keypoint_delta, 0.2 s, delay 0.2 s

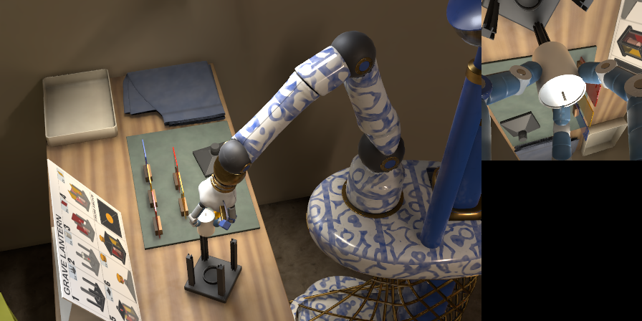R -93 1345 1091, -30 95 11, -90 -32 30, 39, tips 0 -29 146, 23 12 146, -25 14 147. Base. Camera 2384, -1 73 69, 100 1 0

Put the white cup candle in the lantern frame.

R504511464487496505515505500t500513495i484492493m518489492 B500500500
